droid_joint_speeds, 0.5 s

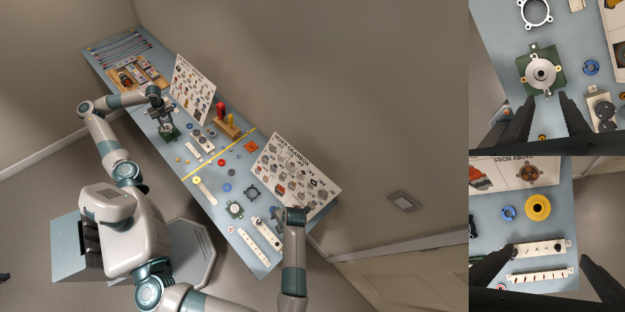R joints 102 43 -91 101 -80 96 -121, 602 -239 153, 0 0 -100, 0 -100 0, 128. L joints 79 107 -67 123 -80 99 -67, 307 588 129, 0 0 -100, 100 9 0, 46. Torso joints 637. Base. Camera 345 -317 1173, 20 45 -87, 91 -42 -1

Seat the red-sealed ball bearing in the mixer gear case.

[0.00, 0.00, 0.00, 0.00, 0.00, 0.00, 0.00, 0.00, -0.03, -0.45, 0.22, 0.17, 0.09, 0.15, 0.63, 0.64, 0.000, 0.000, 0.000, 0.000]
